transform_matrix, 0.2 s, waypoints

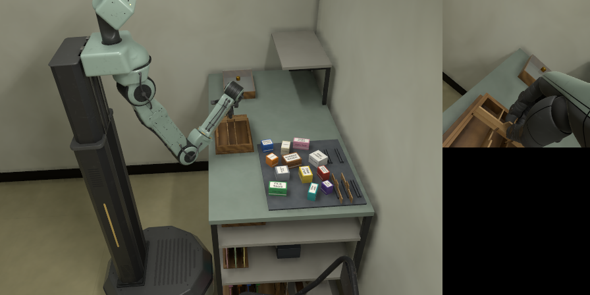R 438 361 90, 4 11 -99, -3 99 11, 0, tips 19 48 149, 31 66 150, 8 65 150, -14 52 67. Base. Camera 359 -1313 1178, 1 79 -61, 100 -5 -5
matrix: -0.999 -0.032 0.036 0.438 -0.028 0.993 0.113 0.361 -0.040 0.112 -0.993 0.090; gripper: 0.000; thumb: 0.019 0.048 0.149; index: 0.031 0.066 0.150; middle: 0.008 0.065 0.150; ring: -0.014 0.052 0.067
base: 0.000 0.000 0.000

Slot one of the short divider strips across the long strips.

matrix: -0.999 -0.032 0.036 0.437 -0.028 0.993 0.113 0.361 -0.040 0.112 -0.993 0.089; thumb: 0.019 0.062 0.144; index: 0.029 0.060 0.147; middle: 0.007 0.057 0.147
